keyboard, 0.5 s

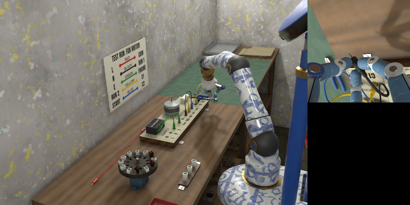R 286 769 1742, 17 93 33, -94 25 -23, 12, tips 0 -21 146, 12 0 144, -9 0 143. Base. Camera 866, -2 41 91, 100 6 0

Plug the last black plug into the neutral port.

> a75 r10 s98 k4 e14 j23 x12
